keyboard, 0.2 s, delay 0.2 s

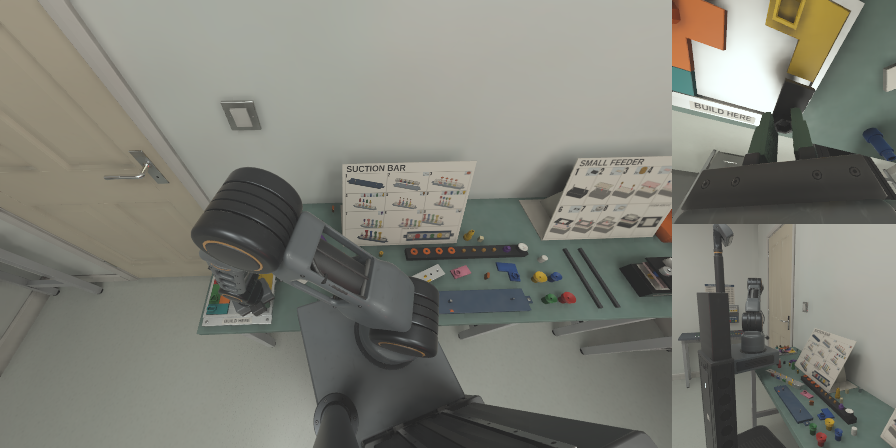R -226 733 187, 0 100 0, 85 0 53, 20. Base. Camera 785, 0 84 54, 100 0 0

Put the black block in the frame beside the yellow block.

> d1 f6 x20
